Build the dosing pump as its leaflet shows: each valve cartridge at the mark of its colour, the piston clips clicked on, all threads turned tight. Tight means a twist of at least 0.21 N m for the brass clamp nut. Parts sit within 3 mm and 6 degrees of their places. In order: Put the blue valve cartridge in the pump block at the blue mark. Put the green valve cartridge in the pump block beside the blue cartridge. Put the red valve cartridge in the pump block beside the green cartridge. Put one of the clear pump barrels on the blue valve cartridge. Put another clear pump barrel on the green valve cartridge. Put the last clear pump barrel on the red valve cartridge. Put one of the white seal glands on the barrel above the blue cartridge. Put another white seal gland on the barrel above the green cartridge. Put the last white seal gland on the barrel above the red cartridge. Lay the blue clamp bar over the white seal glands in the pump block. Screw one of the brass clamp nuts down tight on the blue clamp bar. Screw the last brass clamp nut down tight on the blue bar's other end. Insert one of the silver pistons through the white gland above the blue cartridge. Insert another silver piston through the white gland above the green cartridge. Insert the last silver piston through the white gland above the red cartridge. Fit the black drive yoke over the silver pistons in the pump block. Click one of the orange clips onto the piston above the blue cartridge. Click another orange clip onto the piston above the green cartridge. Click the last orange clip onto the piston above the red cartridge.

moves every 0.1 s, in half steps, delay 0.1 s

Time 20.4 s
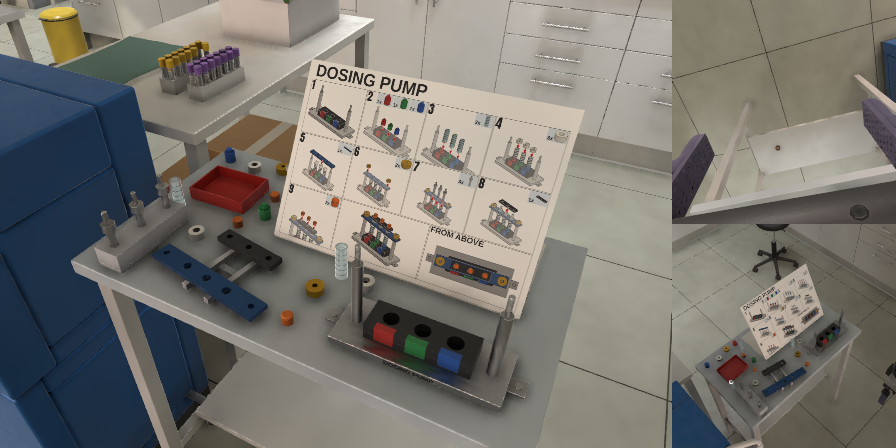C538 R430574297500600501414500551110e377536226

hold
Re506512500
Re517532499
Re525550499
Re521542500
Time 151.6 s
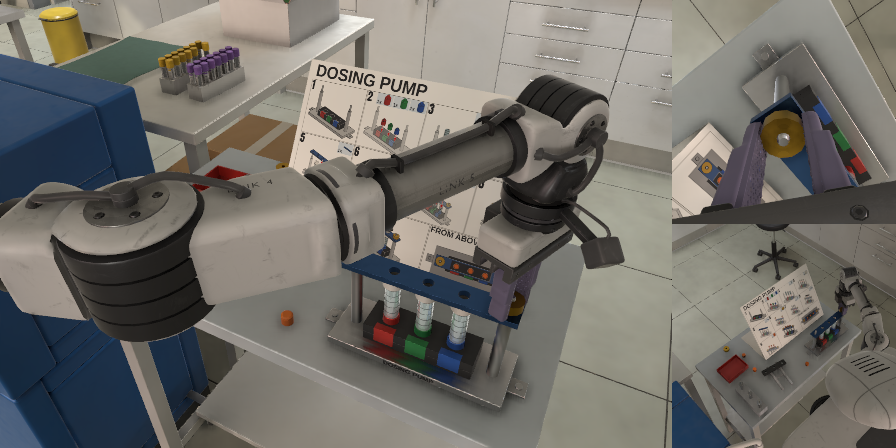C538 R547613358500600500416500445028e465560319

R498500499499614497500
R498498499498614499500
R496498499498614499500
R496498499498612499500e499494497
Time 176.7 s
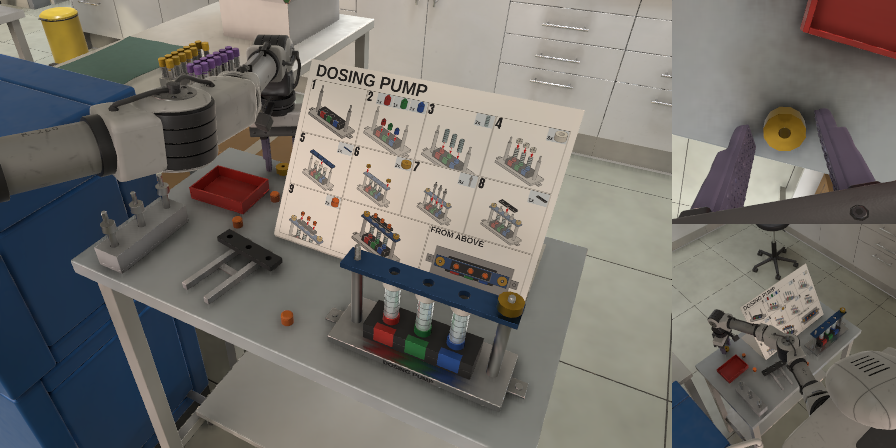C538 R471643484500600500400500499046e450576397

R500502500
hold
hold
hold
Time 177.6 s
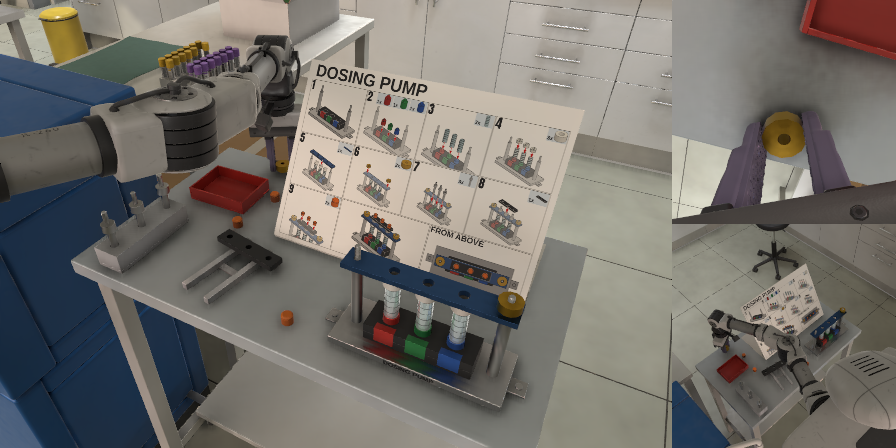C538 R471640484500600500400500497028e451573395

R481436459499474502500
R477438439499468502500
R475444423500464500500e547468416
R479452418499462502500e541470414
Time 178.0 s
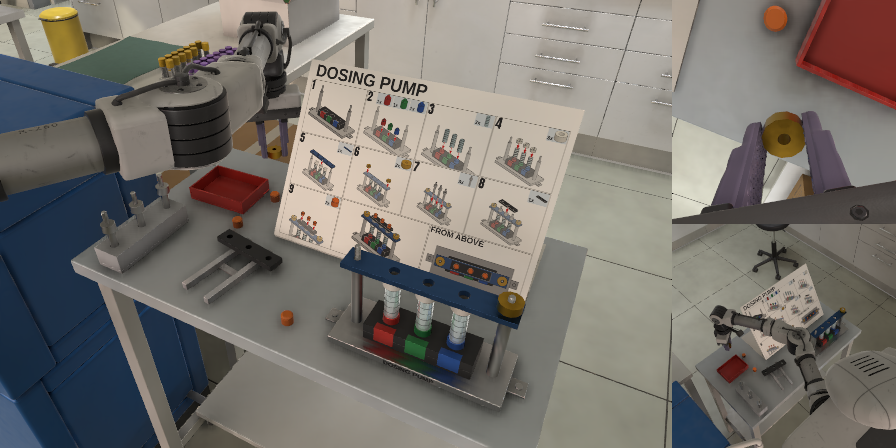C538 R468629476500600500402500481028e457569386

R485460414499462502500e535476414
R490466415499462502500e528482415
R497470415499462502500
R503474417497462501500
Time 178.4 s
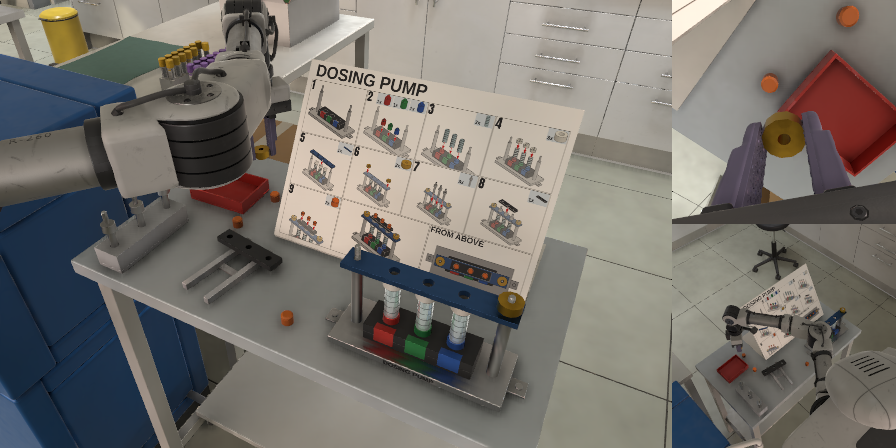C538 R464620457501600501412501452028e466563364

R509476417497462501500
R513478418499460502500
R520478420499460502500e508490421
R524480422499462502500e503486423
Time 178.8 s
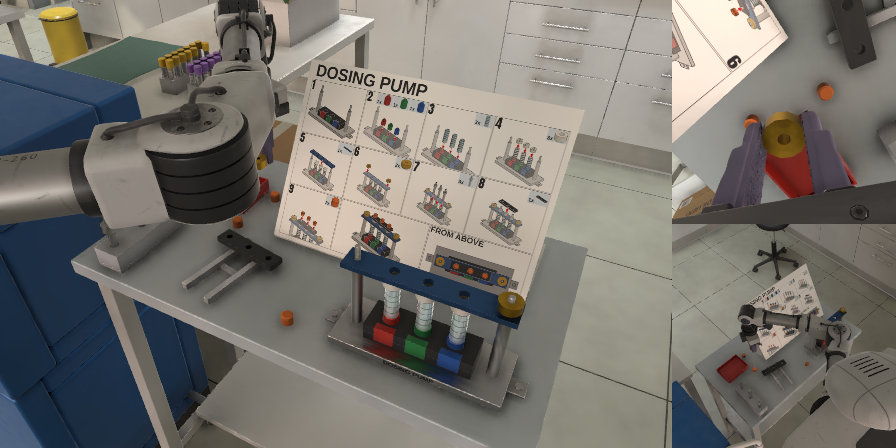C538 R466616442500600501426501432028e468563351

R527482425498464499500
R531484426498462499500
R537484428499462502500
R539484428499462502500
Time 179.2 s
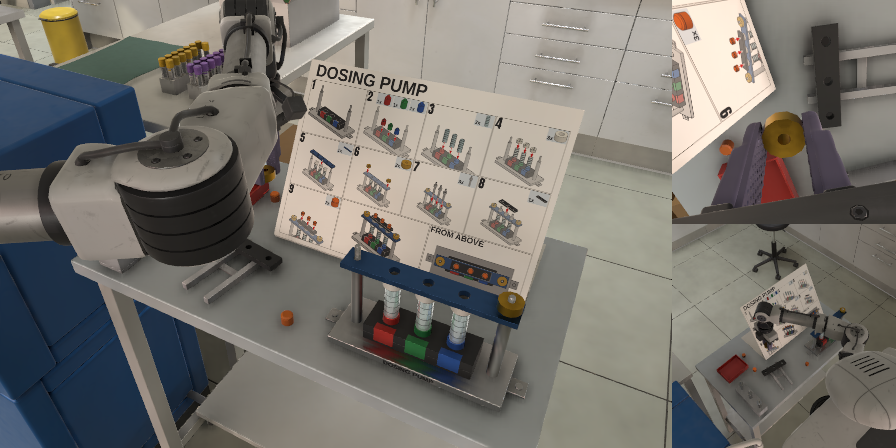C538 R471612426500600500447500415028e468561336

R543482428500462500500
R546480431500462500500e487490440
R550480432500462500500
R553480430498462499500
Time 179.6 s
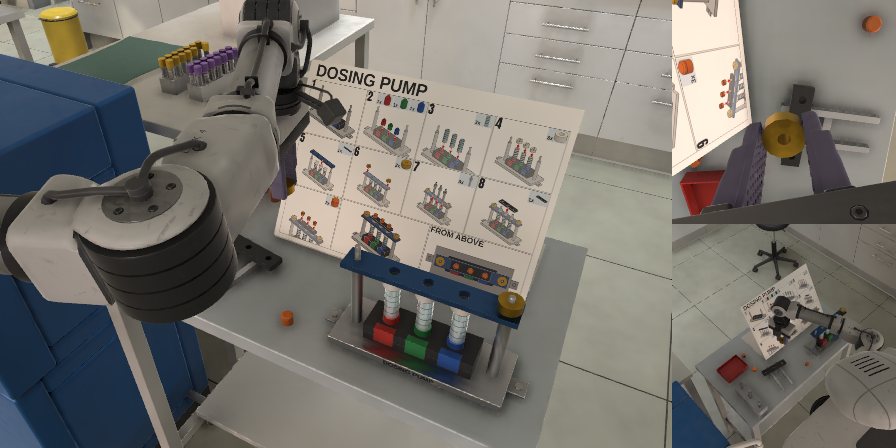C538 R481608410500600501476501403028e466560320

R557478430498462499500
R559474430500462500500
R561470431499462502500e486488462
R559468432499464502500e485484466
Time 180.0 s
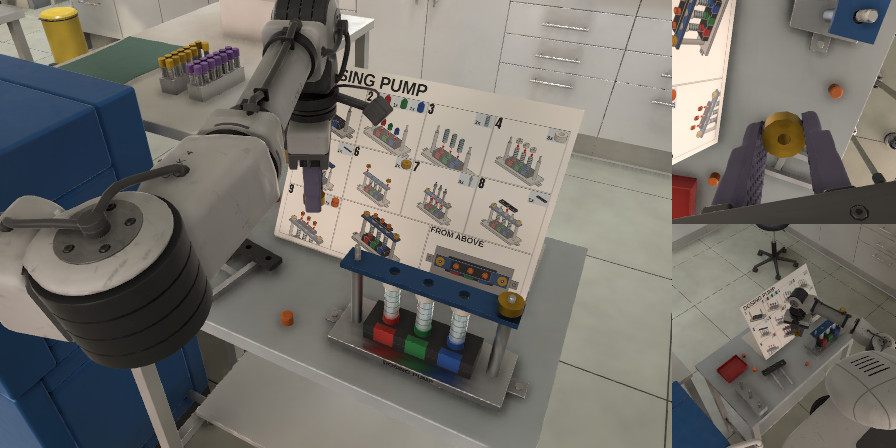C538 R493603395500600501503501400028e463560310

R552464439500468500500e487482473
R542468446500474500500e487474475
R529482461498482499500e488468479
R514500475498490499500e490476484
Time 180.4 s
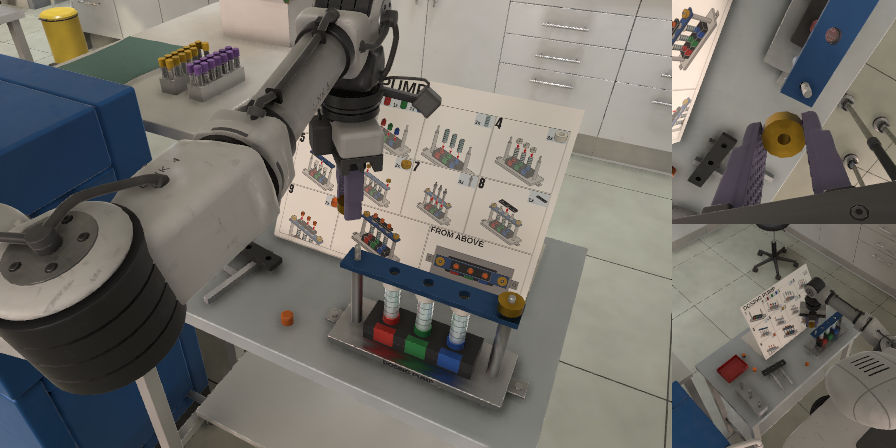C538 R503597384499600501522501403028e461556306

R505506489e494490492
R501502496500498500500
hold
hold
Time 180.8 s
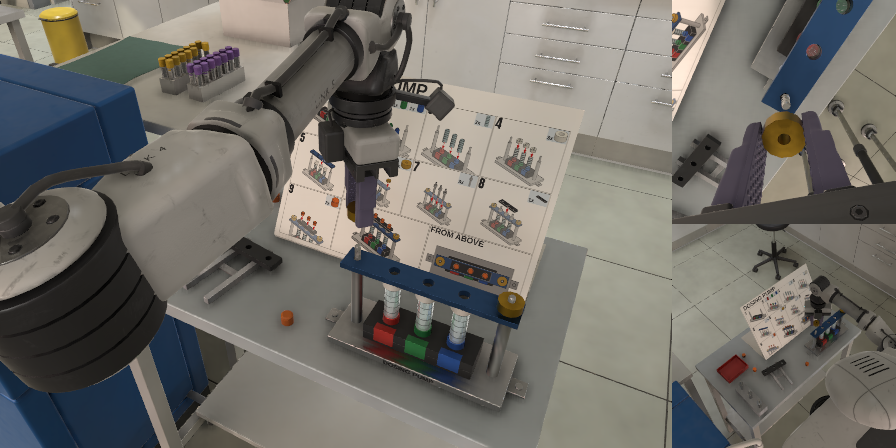C538 R504597381500600500527500404028e459553304

hold
R498514499502500492500
R496528499505500485500
R494534498506500481500
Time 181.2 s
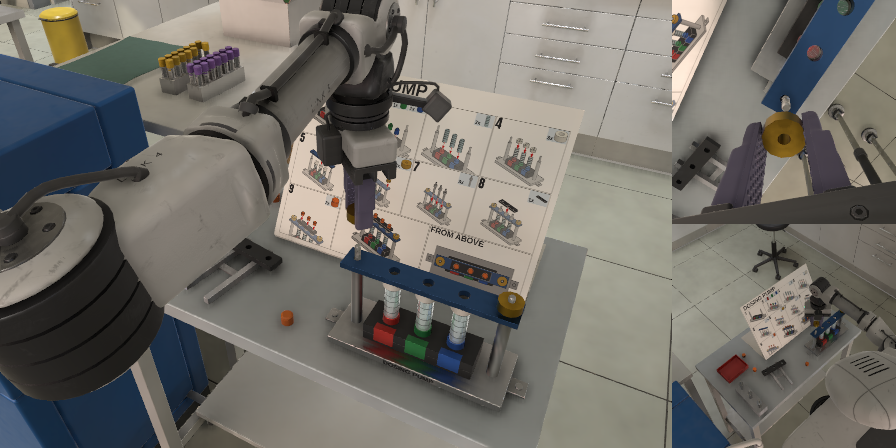C538 R504600381505600501527500404028e458555302

R496532499505500483500
R498530499504500489500
R500526500e497508491
R500516500
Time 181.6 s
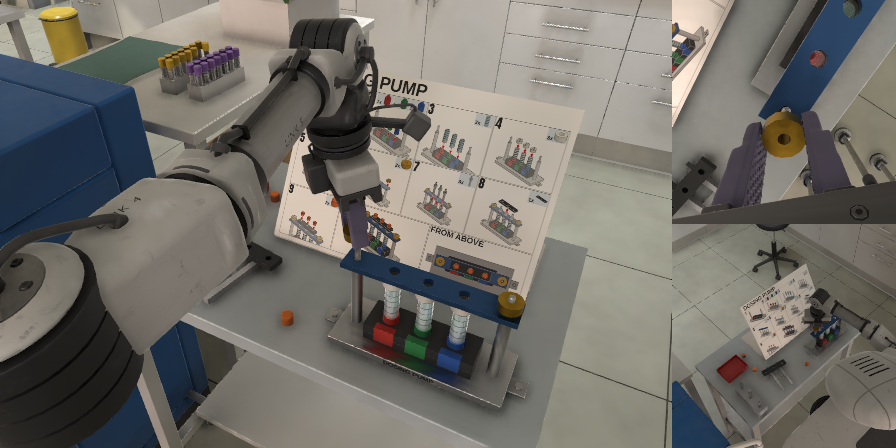C538 R504606381513599504527500404028e457558298

R501510498
R504506501499500502500
R508504502498500506500
R504504501495500515500
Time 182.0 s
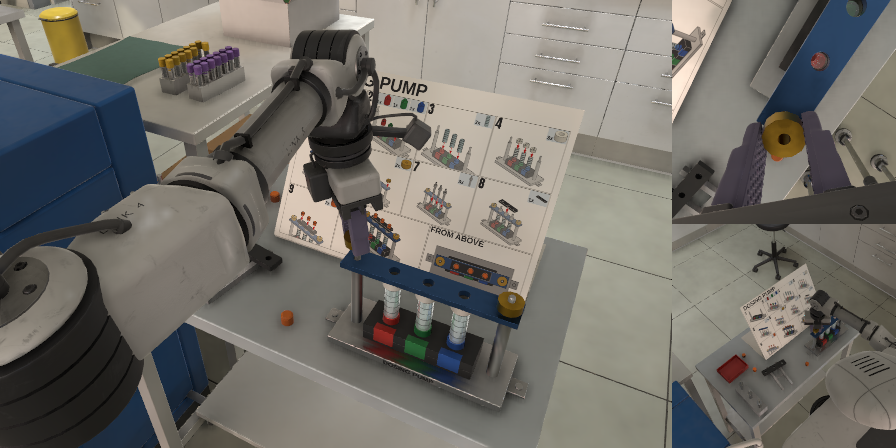C538 R504607381512599503527500404028e457559298

R500506500495500524500
R499506502497500518500
hold
hold
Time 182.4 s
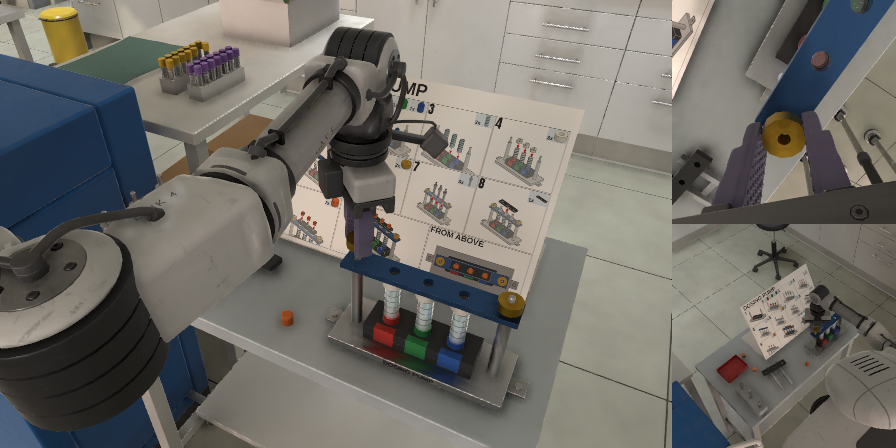C538 R504608381500600500527500404028e459559303

R499506502500500500500
R500514500
R500516500
R499512502
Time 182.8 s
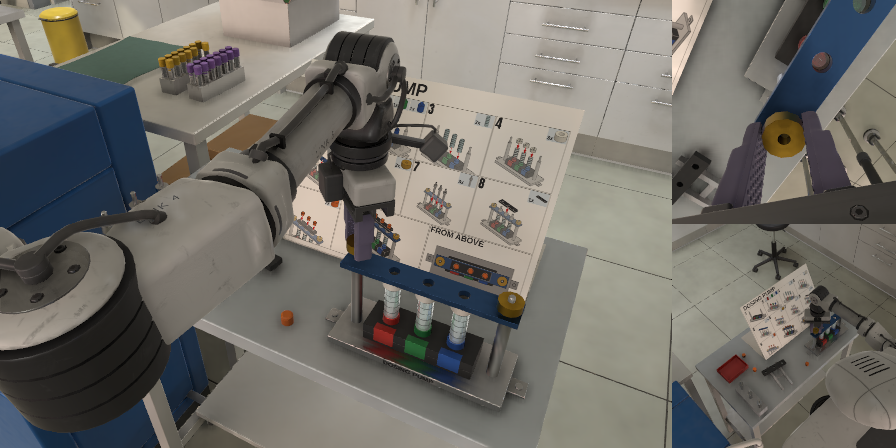C538 R504610381500600500527500404028e459560303

R499508502
R499506502
R499504502
hold
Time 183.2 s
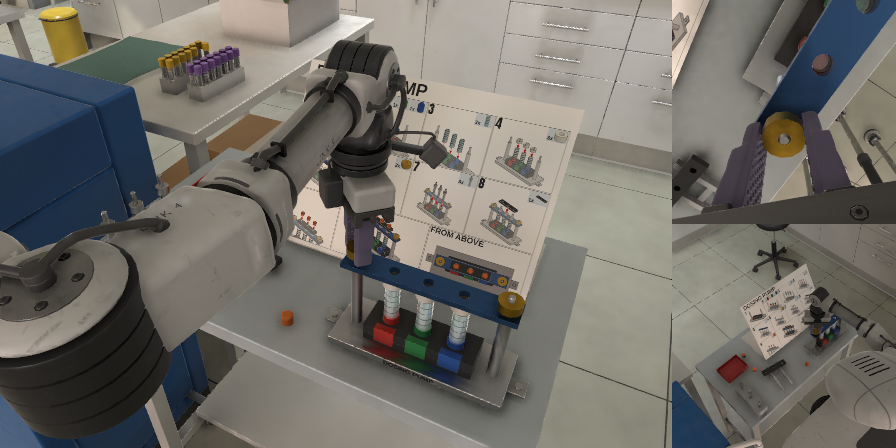C538 R504612381500600500527500404028e459561303

hold
R499502502500546500500e500494500
R499502502500590500500
R499502502500614500500e498488499
R499502502501616498500
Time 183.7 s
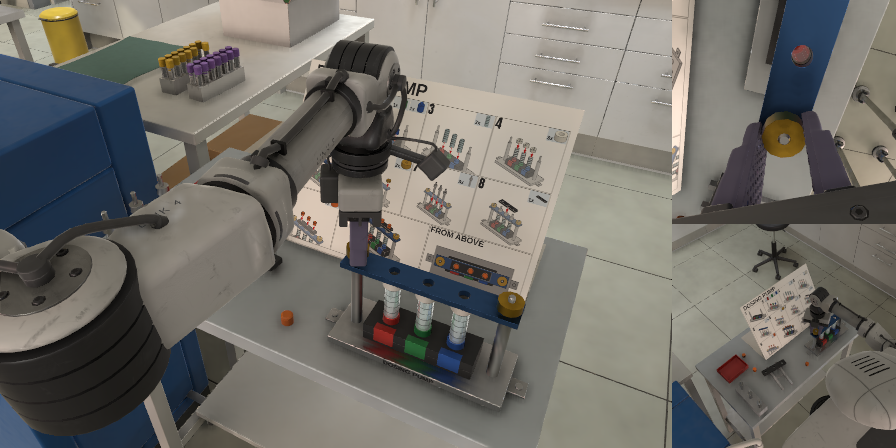C538 R504612380500600500477500403027e459560303

R499502502501616498500e500490500
R499502502501616498500
R499502502500616500500e500490500
R499500502500618500500
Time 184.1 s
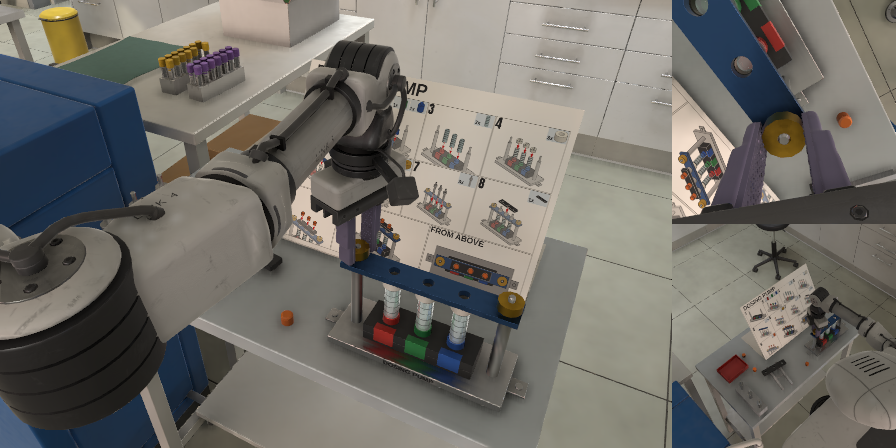C538 R504612380500600500413500450028e459558302

R499500502501618498500e499486502
R499500502501616498500
R499500502501616498500e499488502
R499500502498616499500
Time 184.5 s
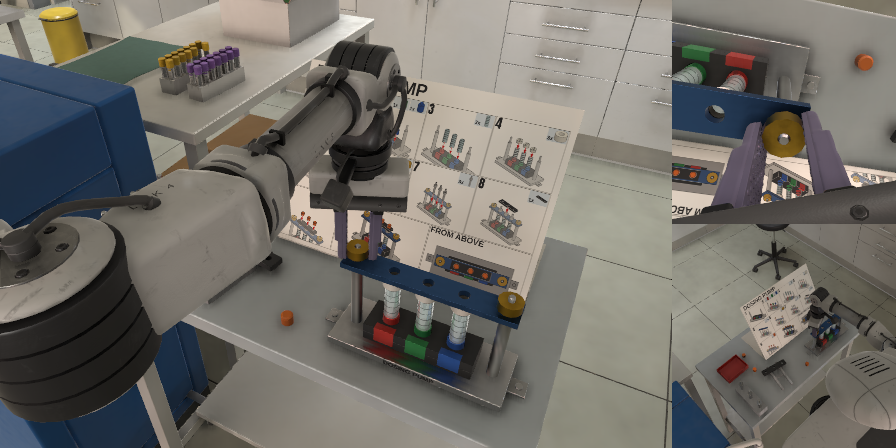C538 R504612381500600500405500530028e459556302

R499500502498616499500e499484502
R499500502499616497500
R499500502501616498500e497480501
R499500502501616498500
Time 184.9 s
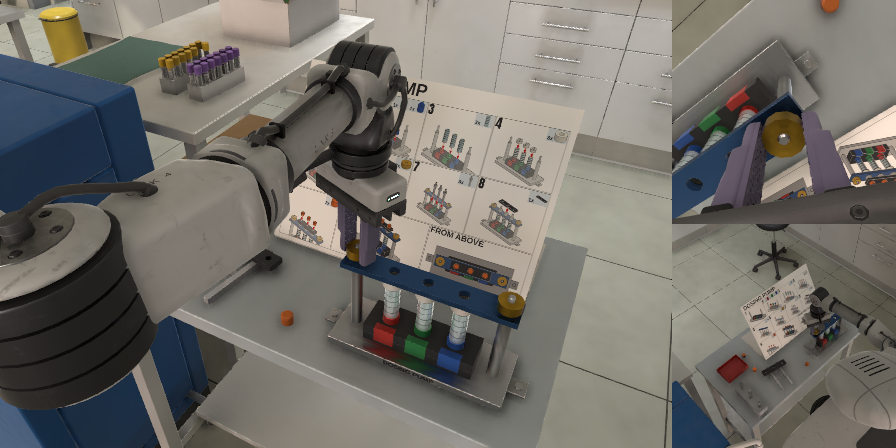C538 R504612381500600500448500585028e459554303

R499500502499616497500
R499500502499616497500e499484502
R499500502500614500500
R499500502500614500500e497478503
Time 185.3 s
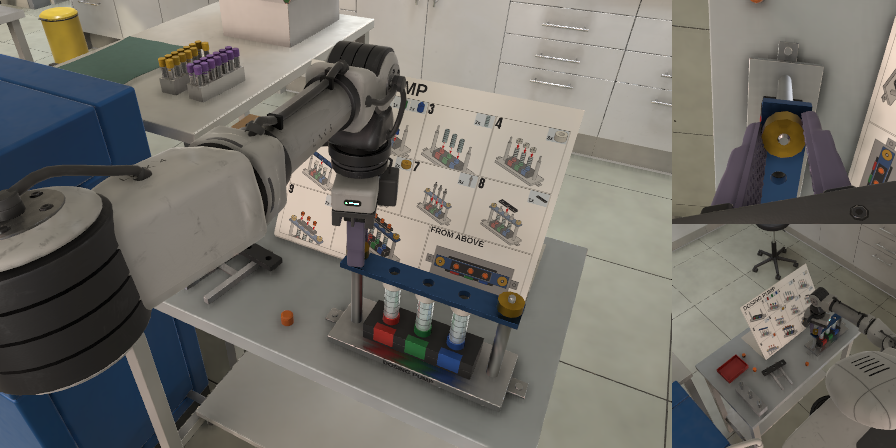C538 R504612381500600500527500596028e458551303

R499500502501616498500
R499500502501616498500e497478503
R499500502498614499500
R500500500498604499510e497482503
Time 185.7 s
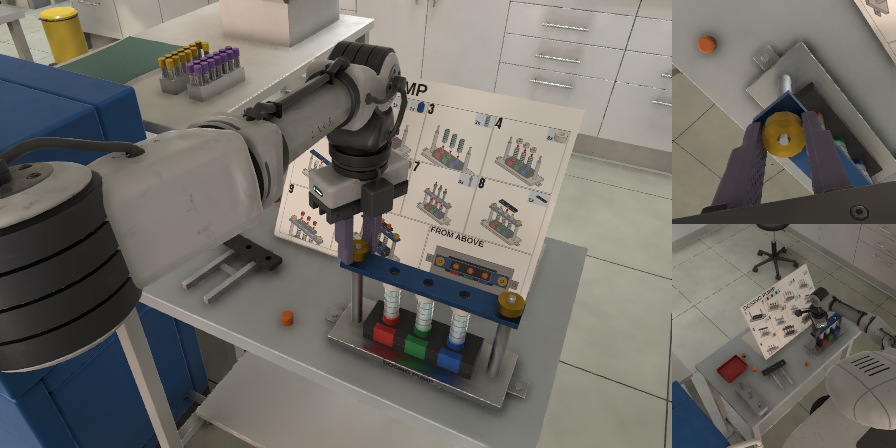C538 R504612381500600500589500546027e458547303

R499504502500554500500
R499506502500494500500
R499506502500440500500e503510499
R500504500500406500500
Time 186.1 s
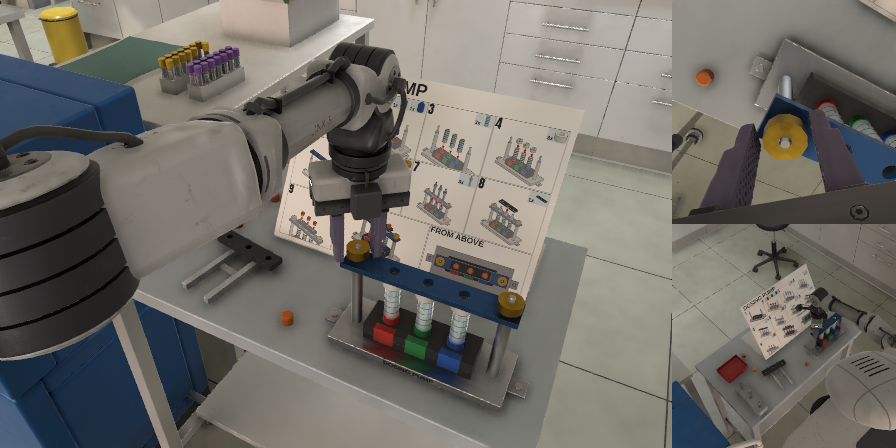C538 R504612381499600500597500523037e458546304

R501500498500392500500e501514496
R501500498500388500500
R500500500500388500500
R500500500499388502500e503516499
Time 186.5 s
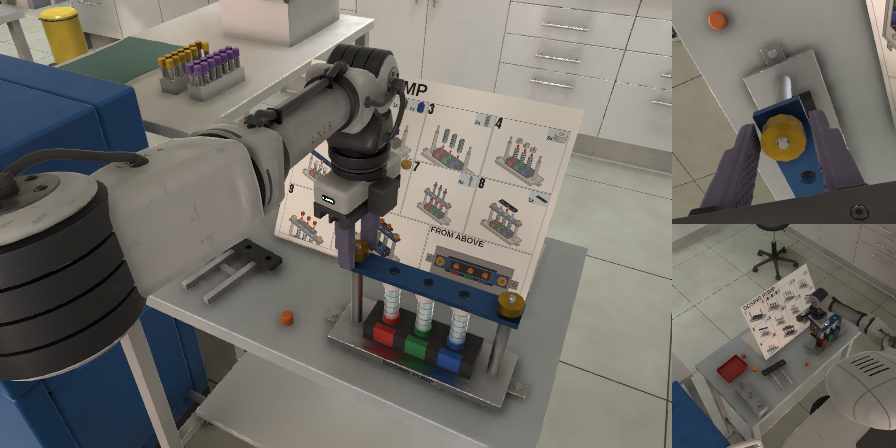C538 R504613381500600500554500584037e458549303

R500500500499390502500
R500500500499390502500e503510499
R500500500500388500500
R500500500502388501500e501510498
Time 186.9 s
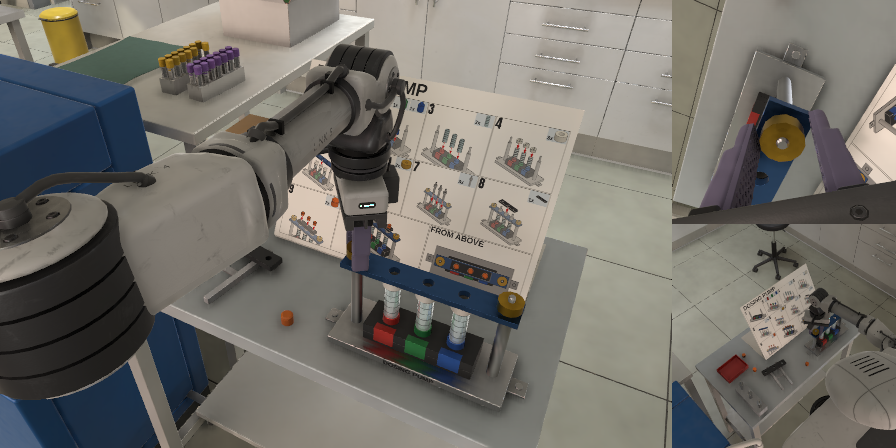C538 R504613381500600500469500595037e459553303

R500500500499390502500
R500500500499390502500
R500500500500388500500e504512501
R500502500502388501500
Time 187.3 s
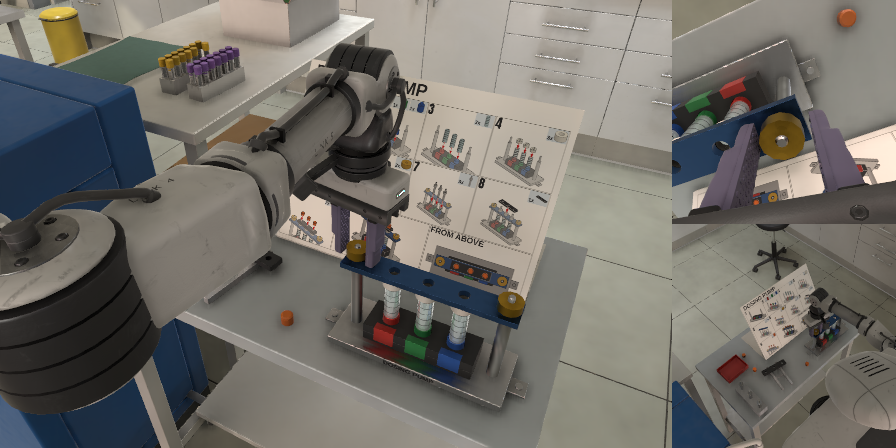C538 R504613381500600500416500554037e459555303

R500500500500388500500e500504500
R500500500499390502500
R500500500499390502500
R500500500500388500500e502508501
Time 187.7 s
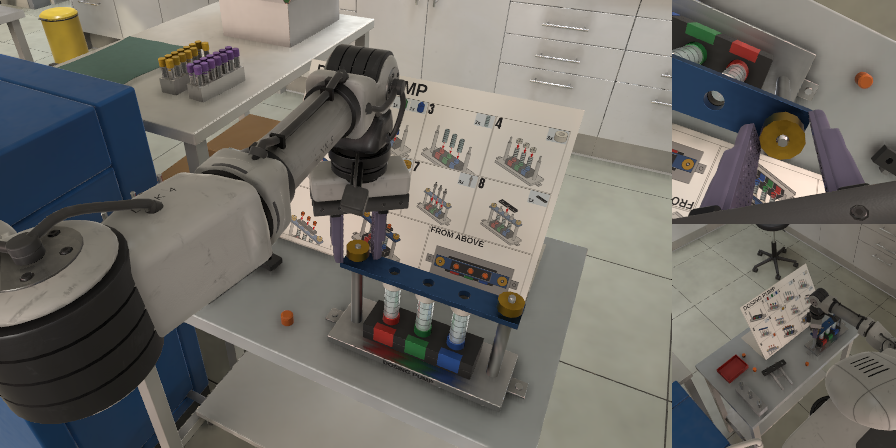C538 R504613381499600500403500478037e459557303

R500500500500388500500
R500500500500388500500e502504501
R500500500500390500500
R500500500500390500500e500504500
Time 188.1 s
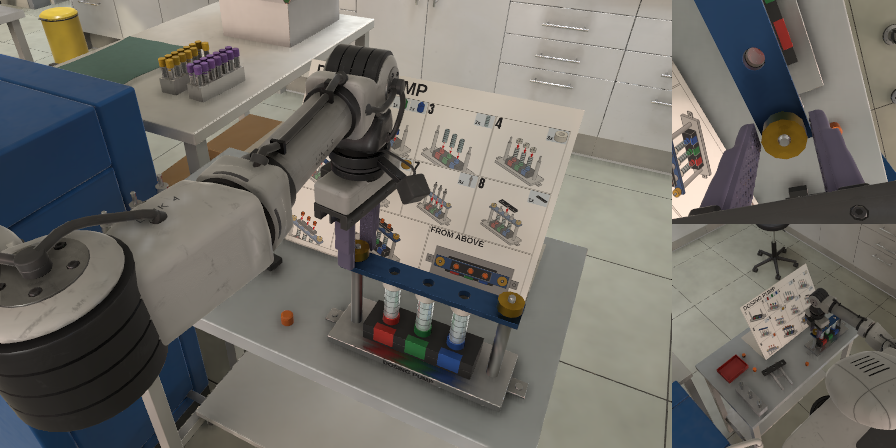C538 R504613381500600500448500415037e459559303

R500500500499388502500
R500500500499388502500e502506501
R500500500501388503500
R500500500502396501483e500502500
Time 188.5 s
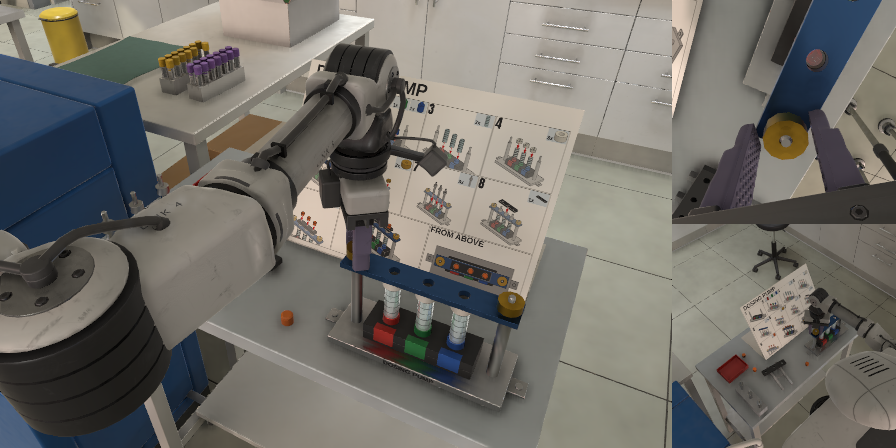C538 R504612381500600500524500403037e459561303

R500500500500428500500
R500498500500462500500
hold
hold
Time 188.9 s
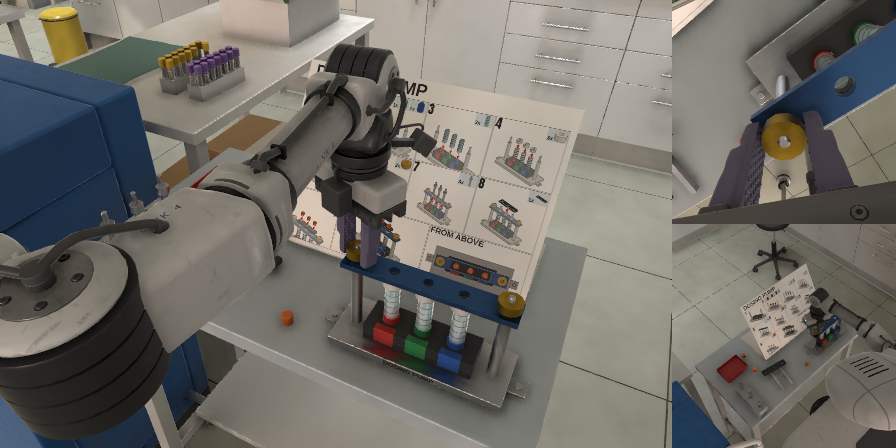C538 R504612381500600500564500423029e459561302

R499502502500500500500
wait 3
R499502502500546500500
R499502502500592500500e500494500
R499502502501614498500
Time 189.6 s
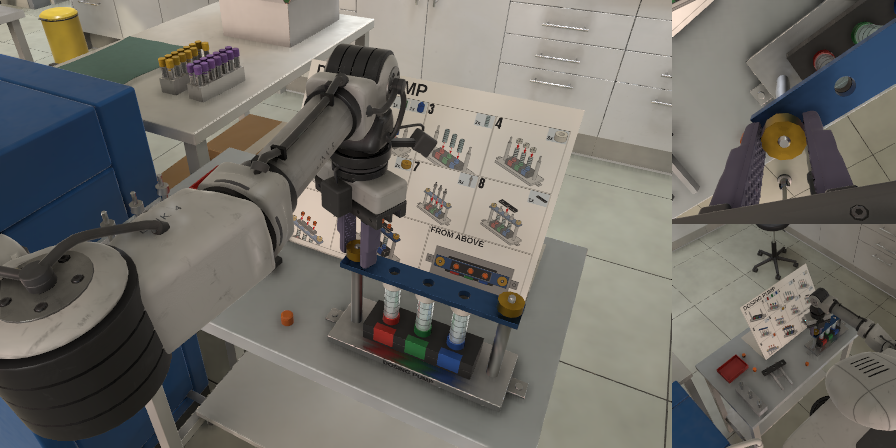C538 R504612381500600500547500412029e459561303

R499502502501616498500e500492500
R499500502500618500500
R499500502500618500500e499488502
R499500502500616500500
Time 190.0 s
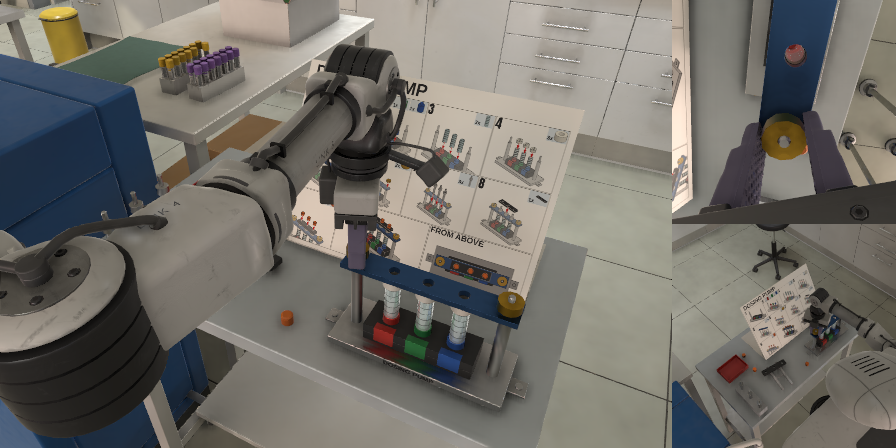C538 R504613380500600500468500405029e459560302

R499500502500616500500
R499500502498616499500e500490500
R499500502499616497500
R499500502499616497500e499484502
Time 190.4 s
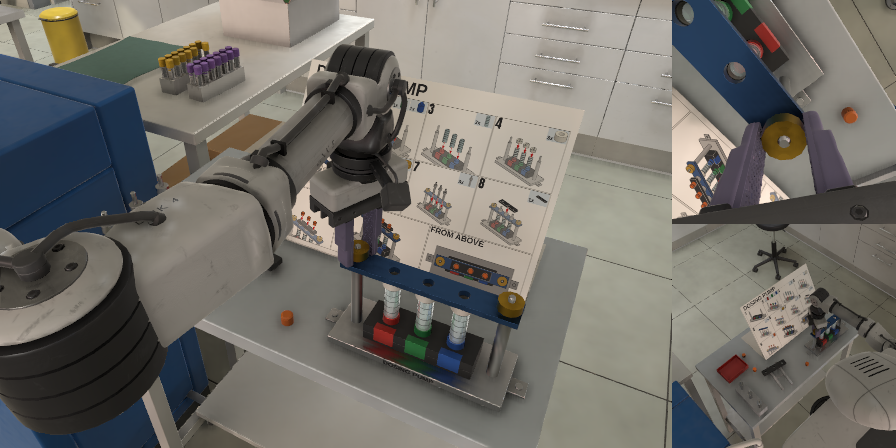C538 R504613380500600500414500450029e459559302

R499500502501616498500
R499500502501616498500e498488499
R499500502501616498500
R499500502501616498500e499486502
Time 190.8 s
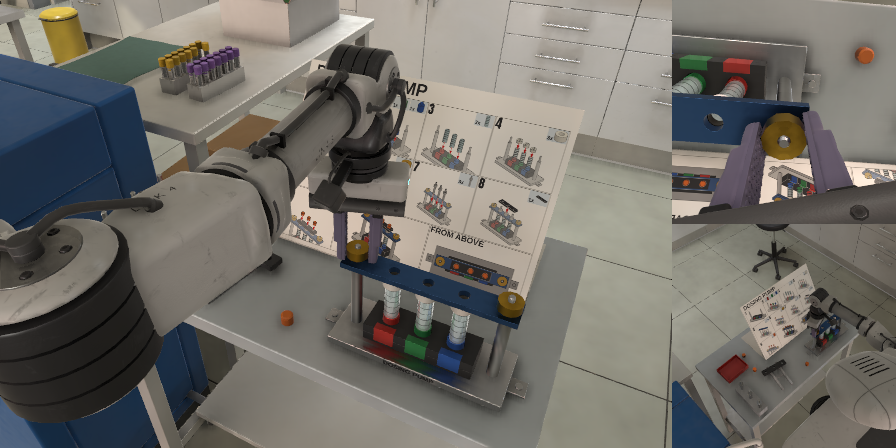C538 R504613381500600500404500529029e459557303

R499500502501616498500
R499500502501616498500e499482502
R499500502500616500500
R499500502500616500500e499482504
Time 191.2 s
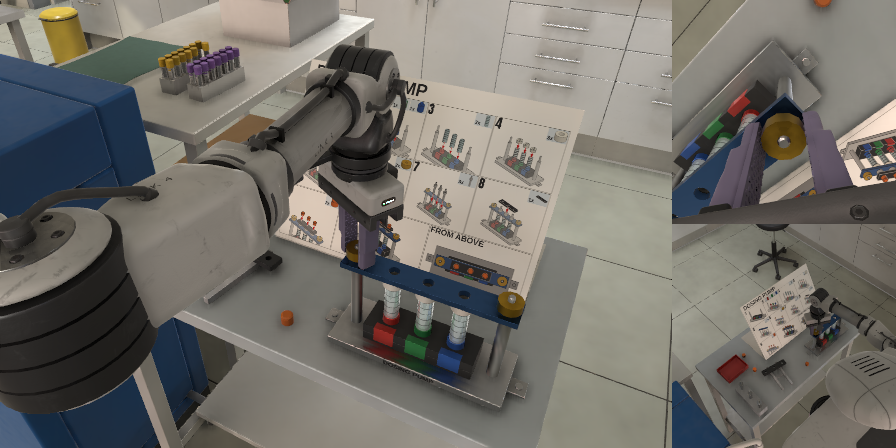C538 R504613381500600500457500590029e459554303

R499500502498616499500
R499500502499616497500e499482504
R499500502499616497500
R499500502500616500500e497478503
